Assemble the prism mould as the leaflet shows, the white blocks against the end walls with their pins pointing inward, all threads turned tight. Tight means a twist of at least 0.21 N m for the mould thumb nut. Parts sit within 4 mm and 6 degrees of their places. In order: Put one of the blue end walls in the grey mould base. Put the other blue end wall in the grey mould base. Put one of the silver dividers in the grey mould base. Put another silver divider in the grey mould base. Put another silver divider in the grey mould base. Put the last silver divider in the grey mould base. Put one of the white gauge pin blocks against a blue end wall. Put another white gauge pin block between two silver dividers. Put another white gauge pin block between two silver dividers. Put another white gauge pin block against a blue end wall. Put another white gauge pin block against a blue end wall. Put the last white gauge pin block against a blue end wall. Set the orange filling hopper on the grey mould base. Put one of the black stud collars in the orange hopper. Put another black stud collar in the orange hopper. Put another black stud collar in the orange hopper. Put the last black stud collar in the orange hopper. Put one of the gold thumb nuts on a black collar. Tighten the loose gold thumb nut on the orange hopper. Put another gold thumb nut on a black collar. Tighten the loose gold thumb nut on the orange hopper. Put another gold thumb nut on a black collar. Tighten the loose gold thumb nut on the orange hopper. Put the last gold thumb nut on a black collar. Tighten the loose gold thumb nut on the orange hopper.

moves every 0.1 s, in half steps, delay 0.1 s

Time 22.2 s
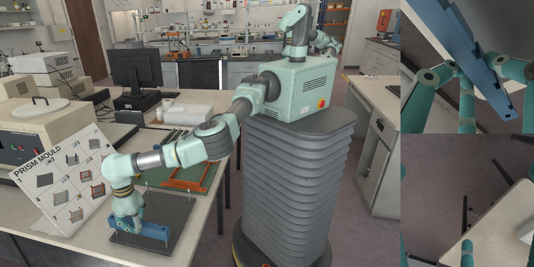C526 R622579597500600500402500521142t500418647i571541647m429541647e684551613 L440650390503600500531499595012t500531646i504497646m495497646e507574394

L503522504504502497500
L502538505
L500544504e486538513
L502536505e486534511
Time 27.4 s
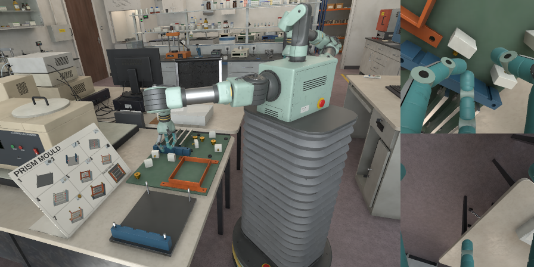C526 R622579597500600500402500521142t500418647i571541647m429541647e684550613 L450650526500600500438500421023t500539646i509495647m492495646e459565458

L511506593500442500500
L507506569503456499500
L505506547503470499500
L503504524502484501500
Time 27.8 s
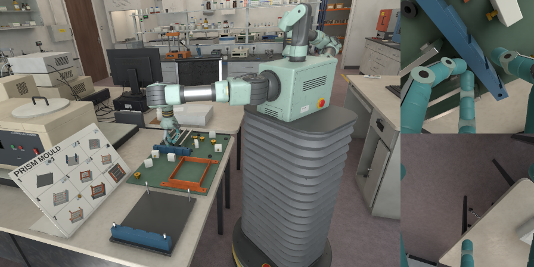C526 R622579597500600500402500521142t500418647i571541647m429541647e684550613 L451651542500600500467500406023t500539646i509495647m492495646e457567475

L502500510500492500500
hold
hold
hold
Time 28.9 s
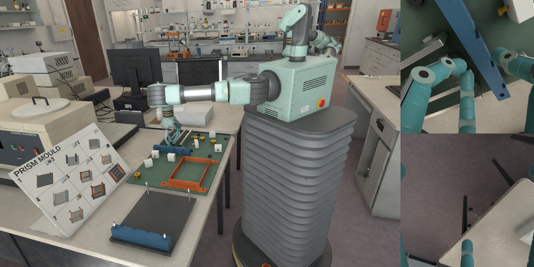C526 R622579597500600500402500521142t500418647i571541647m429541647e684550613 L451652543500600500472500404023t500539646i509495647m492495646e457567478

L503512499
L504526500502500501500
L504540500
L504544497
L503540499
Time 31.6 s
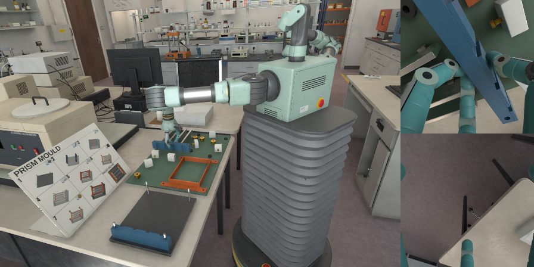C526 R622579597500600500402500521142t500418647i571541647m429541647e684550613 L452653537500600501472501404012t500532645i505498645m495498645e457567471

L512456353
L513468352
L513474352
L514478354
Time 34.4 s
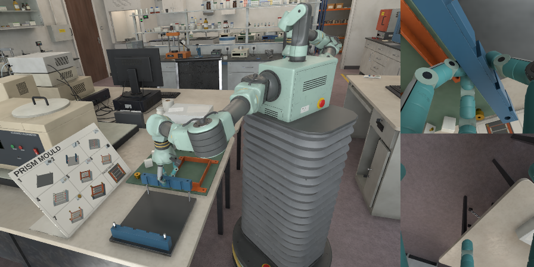C526 R622579597500600500402500521142t500418647i571541647m429541647e684550613 L459646451500600502471502404012t500532645i505498645m495498645e503573396

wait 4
L504488502
L505486503
hold
hold
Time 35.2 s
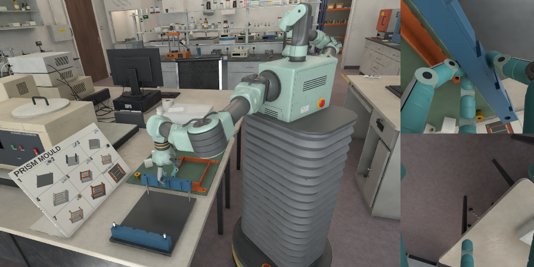C526 R622579597500600500402500521142t500418647i571541647m429541647e684550613 L459647451500600502471502404012t500532645i505498645m495498645e502573396

L504488500
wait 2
L503496499
L502504496502500501500
L502508496
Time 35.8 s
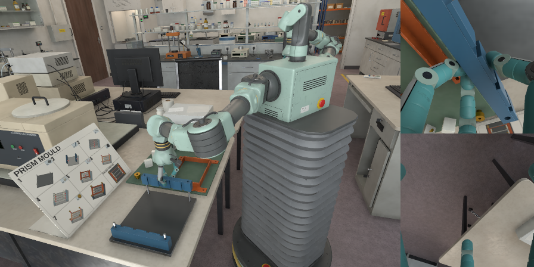C526 R622579597500600500402500521142t500418647i571541647m429541647e684550613 L459647451500600502471502404012t500532645i505498645m495498645e503573396

L502504496e502514501
L503498499e499510502
Le499508502
hold
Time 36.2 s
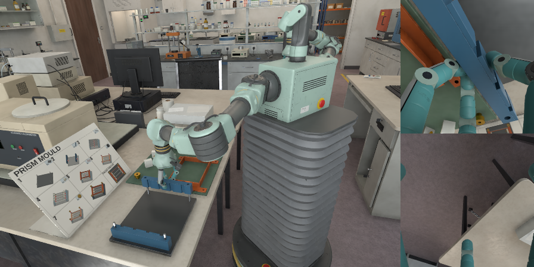C526 R622579597500600500402500521142t500418647i571541647m429541647e684550613 L459650450500600503471503404012t500532645i505498645m495498645e503576396

hold
hold
L504506500498500499500
L504522500
L504540500
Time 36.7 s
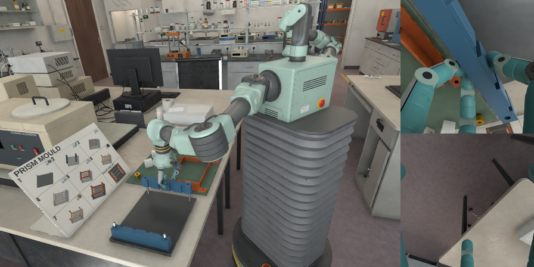C526 R622579597500600500402500521142t500418647i571541647m429541647e684550613 L459650450500600503471503404012t500532645i505498645m495498645e503576396

L504542500
L504534500
L504522500
hold
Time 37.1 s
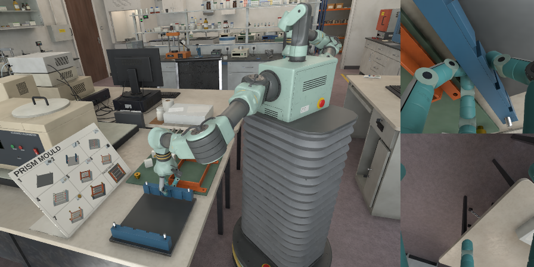C526 R622579597500600500402500521142t500418647i571541647m429541647e684550613 L459659451501600503471503404012t500532645i505498645m495498645e502579397

hold
L504490500
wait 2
L503498499t500491496i481510486m518510487
Lt500512500i504497502m496497502
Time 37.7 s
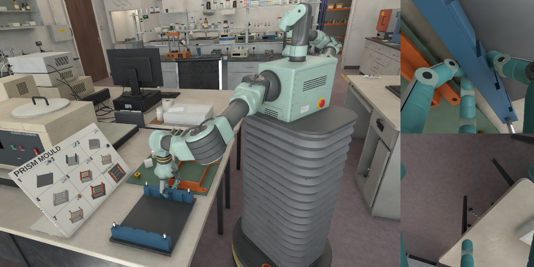C526 R622579597500600500402500521142t500418647i571541647m429541647e684550613 L459661451501600503471503404012t500532645i505498645m495498645e501579398

Lt500516499
L502498496500498500500t500517499
L502498496t500505501
Lt500495501
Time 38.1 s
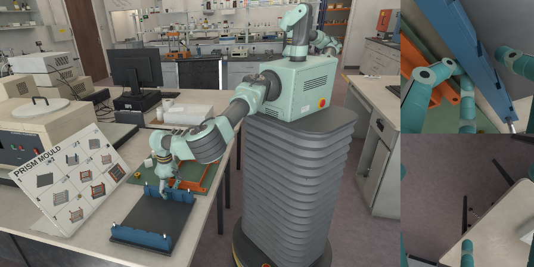C526 R623579597500600500402500521142t500418647i571541647m429541647e683550613 L459661451500600502471503404027t500546645i508496646m492496646e501579398

Lt500491501
Lt500493501
hold
hold
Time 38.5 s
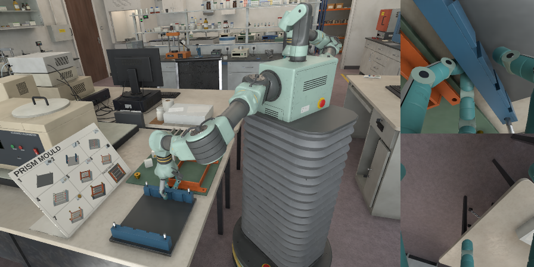C526 R622579597500600500402500521142t500418647i571541647m429541647e683550613 L459661451501600503472503404024t500540646i508495647m492495646e501579398

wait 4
L501498498
hold
hold
L500476500t500492500i511494500m489494500
L500454504500502500500t500488500
L499432524500510500500t500488500i509495500m491495500
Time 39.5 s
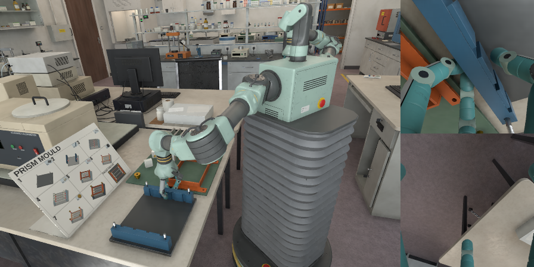C526 R622579597500600500402500521142t500418647i571541647m429541647e683550613 L459661450501600503472503404024t500538647i510494647m490494646e501579398

L495428554500520500500t500499500i497501500m502501500
L490442594500532500500t500495497i489507496m511506497e428478548
L487466622498542499500t500497497i493504496m507504496e405488571
L483486638498548499500t500496500i505497500m495497500
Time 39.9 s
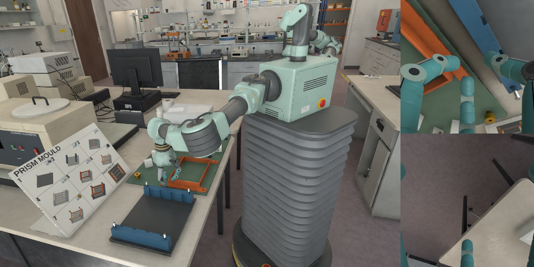C526 R623579597500600500402500521142t500418647i571541647m429541647e683550613 L458650458501600503463503407025t500530647i514492646m486492646e496574401

L483494642500550500500m491495502
L482498639500550500500
L485500638501550503500t500496501
L485500638501550503500t500497499i497502499m504502499
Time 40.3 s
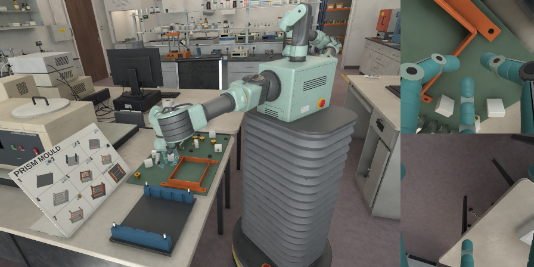C526 R622579597500600500402500521142t500418647i571541647m429541647e683550613 L454649483502600501437502422029t500526646i517490646m482490646e477571418

L484500640502550501500t500489495i486508493m514508493
L484500640500550500500t500499500i501500500m499500500
L484500640500550500500t500501501i505497502e448478649
L484500640501550503500m492495504e461478651
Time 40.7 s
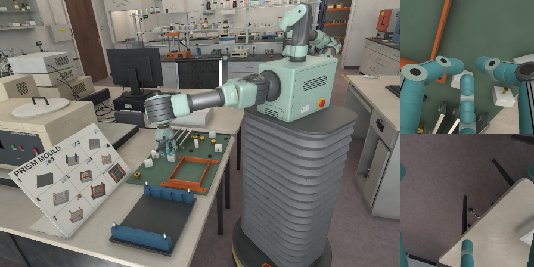C526 R622579597500600500402500521142t500418647i571541647m429541647e683550613 L451649507502600500417502445013t500518644i511494643m489494643e463566442

L484498640501550503500t500501501
L482500639501550503500
L484498640502550501500
L483500638502548501500
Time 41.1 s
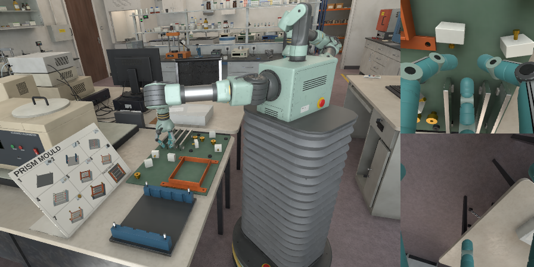C526 R622579597500600500402500521142t500418647i571541647m429541647e684550613 L448650532501600500404501473027t500522646i519489646m482489646e457563468

L484500636502548501500
L484500631501546503500
L484500627501546503500
L486502614501542503500
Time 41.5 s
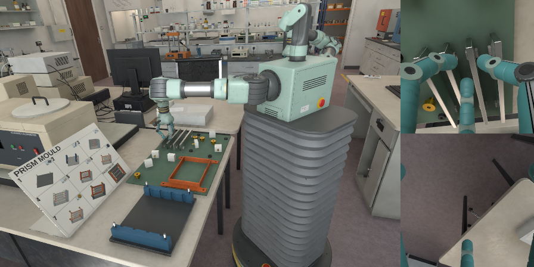C526 R622579597500600500402500521142t500418647i571541647m429541647e684550613 L444650556501600499400501502028t500522646i519489646m481489647e459565493

L490504598502536501500
L492506572502526501500
L495506549502518501500
L496504525
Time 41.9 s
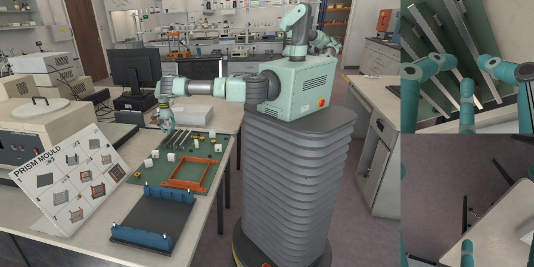C526 R623579598500600500402500521142t500418647i571541647m429541647e684550613 L442651575501600499403501524028t500522646i519489646m481489647e465568512

L500500509
hold
hold
hold
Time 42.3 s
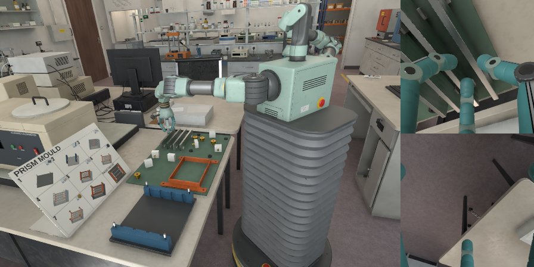C526 R623579597500600500402500521142t500418647i571541647m429541647e684550613 L442652579500600500404500528028t500522646i519489646m481489647e467570517

hold
hold
L500496496
hold
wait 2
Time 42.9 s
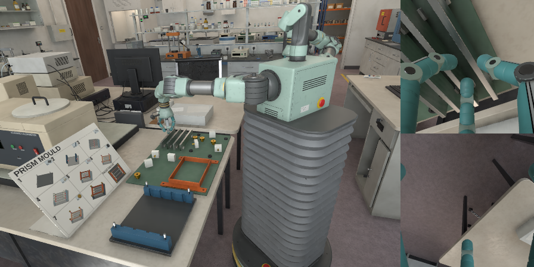C526 R623579597500600500402500521142t500418647i571541647m429541647e684550613 L441652578500600500404500528028t500522646i519489646m481489647e467570516

hold
L505518496500502500500
L507538495
L507552495
L505546496
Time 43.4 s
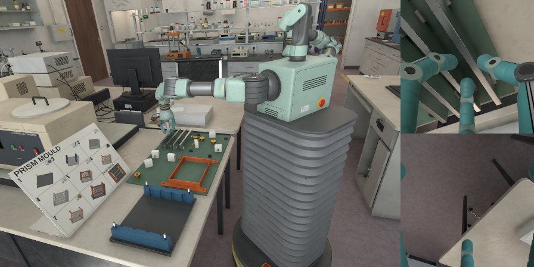C526 R623579597500600500402500521142t500418647i571541647m429541647e684550613 L442656578500600500404500529028t500522646i519489646m481489647e467571516

L502528496
L502512496
hold
hold
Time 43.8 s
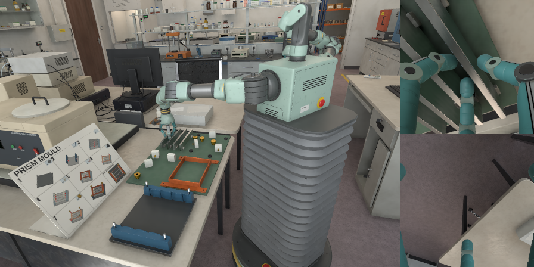C526 R623579597500600500402500521142t500418647i571541647m429541647e684550613 L442661578500600500404500529028t500522646i519489646m481489647e468576517

hold
Lt500495500i496502500m504503500
hold
Lt500495500i496503500m504503500
Lt500501500i496503500m505503500
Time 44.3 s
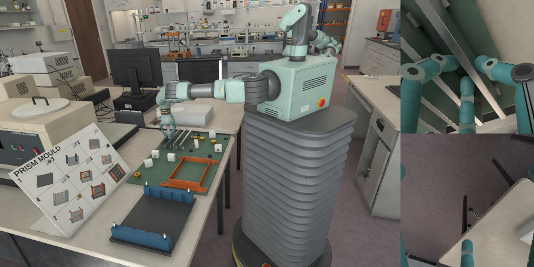C526 R623579597500600500402500521142t500418647i571541647m429541647e684550613 L442661578500600500404500529021t500519647i516490647m484491647e468576517

Lt500501500i496503500
Li496502500m505503500
Li495502500m505503500
Li495502500m505503500
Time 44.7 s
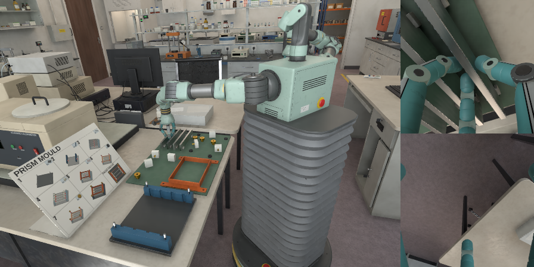C526 R623579597500600500402500521142t500418647i571541647m429541647e684550613 L442661578500600500404500529014t500519647i512493647m489494647e468576517

Li495503500m505503500
Li495503500m500500499
Li495503500
Lt500495498i495503497m507504496
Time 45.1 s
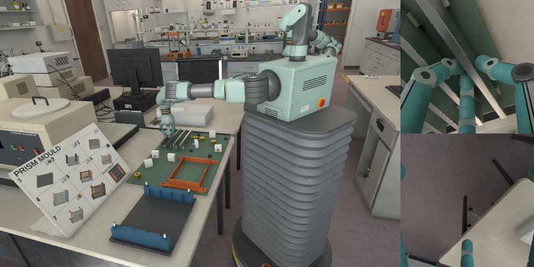C526 R623579597500600500402500521142t500418647i571541647m429541647e684550613 L442661578500600500404500529009t500520647i507495647m492495647e468576517

Lt500488495i487508490m516510491
Lt500481491i479513483m524514484
L501490498t500481490i478513482m524514482
L501480498t500481490i478513482
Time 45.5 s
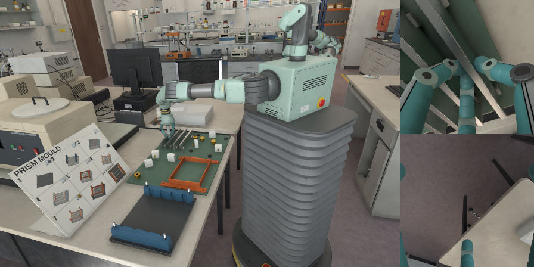C526 R623579597500600500402500521142t500418647i571541647m429541647e684550613 L442662578500600500404500529004t500517646i506496646m495497646e468576517

L500460491
L500436478
L499420445501500503500
L497414404
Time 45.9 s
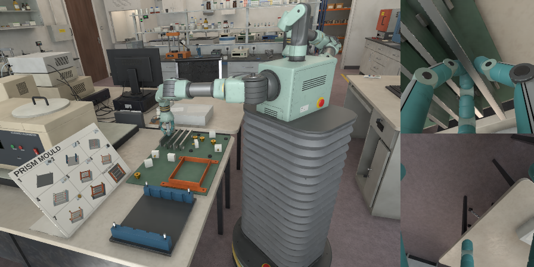C526 R622579598500600500402500521142t500418647i571541647m429541647e684550613 L442656576500600500404500529003t500517646i506497646m495497646e466572515

L494426367502500505500
L493444343e462450346
L492464336502500505500e475468343
L493476334e488482343
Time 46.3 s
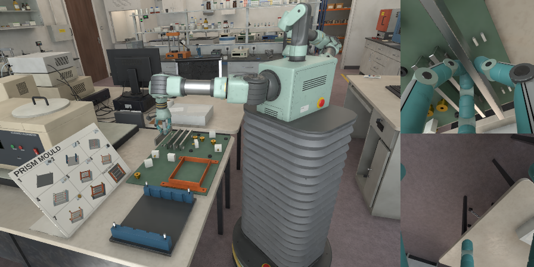C526 R623579597500600500402500521142t500418647i571541647m429541647e684550613 L440644553497600501404497529003t500517646i506497646m496497646e459561492

L495482335500500504500e501492341
L495482335500500504500e512508340
L495482335502500505500e526524336
L493482334
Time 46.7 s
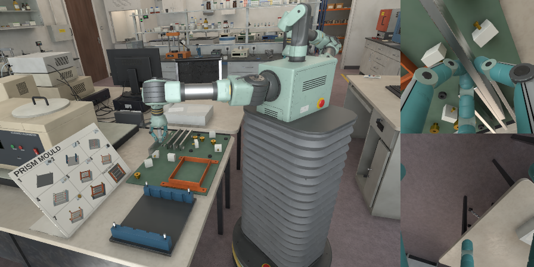C526 R622579597500600500402500521142t500418647i571541647m429541647e684550613 L439642524495600501404494529003t500517646i506497646m496497646e458559462

L493482334502500505500
L493482334
L494482337500502504500
L494482337500502504500
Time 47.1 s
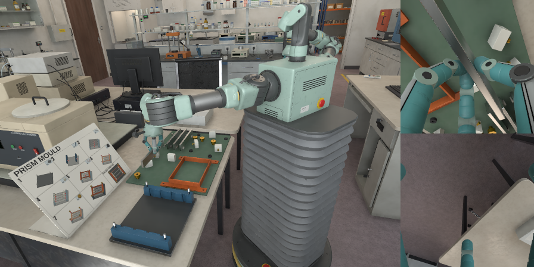C526 R622579597500600500402500521142t500418647i571541647m429541647e684550613 L437640495492600503405492529003t500517646i506497646m496497646e467566433

L494482337501500507500
L495482335e596542396
L495484335501500507500
L494486337
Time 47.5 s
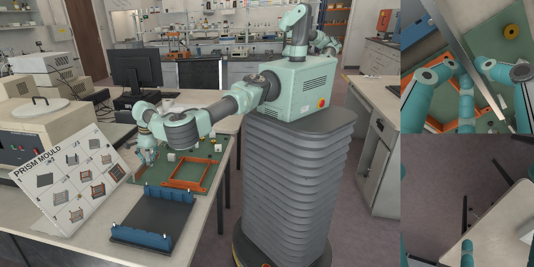C526 R622579597500600500402500521142t500418647i571541647m429541647e684550613 L436638467489599504405489529003t500517646i506497646m496497646e483575411

L493492343500500504500
L494498351500500504500e576510449
L494514367500500504500
L496532385500500504500
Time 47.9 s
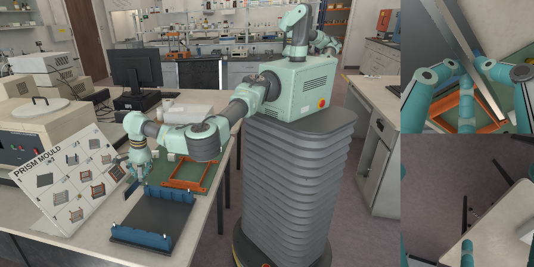C526 R622579597500600500402500521142t500418647i571541647m429541647e684550613 L434638439487599505405486529003t500517646i506497646m496497646e499577399

L498542416
L501544451
L502532479
hold
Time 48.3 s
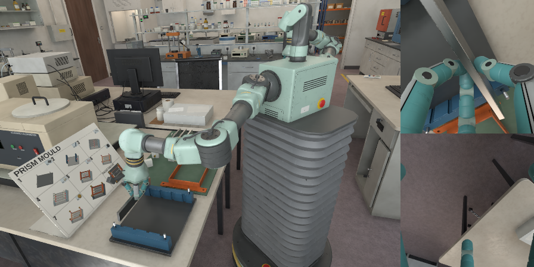C526 R622579597500600500402500521142t500418647i571541647m429541647e684550613 L433647425486599505405485529003t500517646i506497646m496497646e506581395

hold
L503494499501500503500
hold
hold
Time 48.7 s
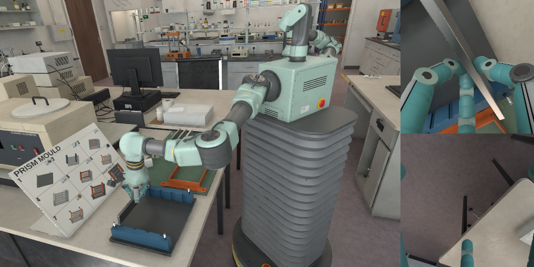C526 R622579597500600500402500521142t500418647i571541647m429541647e684550613 L433648425485599505406485529003t500517646i506497646m496497646e506582395

hold
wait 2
L504490502
hold
hold
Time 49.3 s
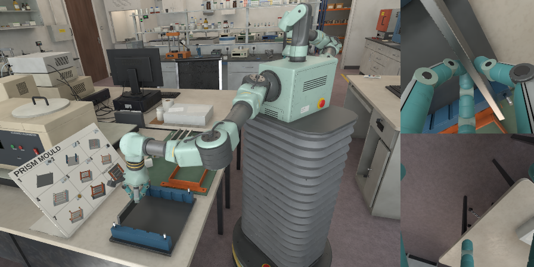C526 R622579597500600500402500521142t500418647i571541647m429541647e684550613 L433648425485599505406484529003t500517646i506497646m496497646e507582395

hold
L507498499500496504500
L511504501502494510500
L512508499
